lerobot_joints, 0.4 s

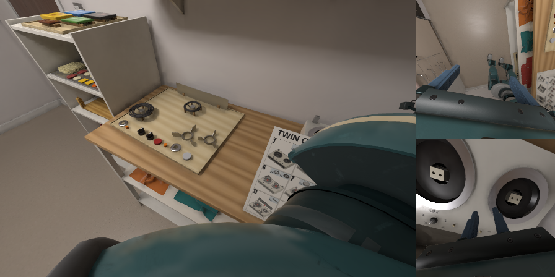R joints 68 120 -103 67 -64 66 -28, 40 -755 136, 0 1 -100, -54 -84 -1, 31. L joints -4 133 35 104 139 -101 34, 328 296 493, 0 0 -100, 0 -100 0, 110. Torso joints 494. Base. Head -34 46. Camera 96 -46 564, 58 -39 -72, -56 -83 0
{"right_j1.pos": 67.7, "right_j2.pos": 120.4, "right_j3.pos": -103.0, "right_j4.pos": 66.6, "right_j5.pos": -64.5, "right_j6.pos": 66.3, "right_j7.pos": -28.4, "right_grip.pos": 29, "left_j1.pos": -3.7, "left_j2.pos": 132.7, "left_j3.pos": 35.2, "left_j4.pos": 103.6, "left_j5.pos": 139.4, "left_j6.pos": -101.5, "left_j7.pos": 34.4, "left_grip.pos": 100, "t1.pos": 494.4, "forward.pos": 0.0, "left.pos": 0.0, "turn_left.pos": 0.0, "pan.pos": -34.3, "tilt.pos": 45.7}

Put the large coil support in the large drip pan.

{"right_j1.pos": 80.2, "right_j2.pos": 121.9, "right_j3.pos": -103.4, "right_j4.pos": 66.5, "right_j5.pos": -75.6, "right_j6.pos": 72.7, "right_j7.pos": -25.9, "right_grip.pos": 29, "left_j1.pos": -3.8, "left_j2.pos": 132.7, "left_j3.pos": 35.1, "left_j4.pos": 103.7, "left_j5.pos": 139.4, "left_j6.pos": -101.4, "left_j7.pos": 34.4, "left_grip.pos": 100, "t1.pos": 494.8, "forward.pos": 0.0, "left.pos": 0.0, "turn_left.pos": 0.0, "pan.pos": -34.3, "tilt.pos": 45.6}
